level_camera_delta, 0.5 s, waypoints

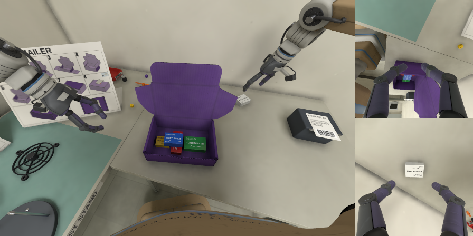R 346 358 481, -11 97 22, -90 0 -43, 80, tips 0 -49 146, 0 48 146. L -250 331 257, 42 91 7, -15 0 99, 30, tips 0 24 146, 0 -23 147. Base. Head -9 50. Camera 1273, 0 77 63, 100 0 0

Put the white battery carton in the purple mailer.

R489595515500500500501t500500500i500500500 L500500500500500500501i500500500 B500500500 E501500
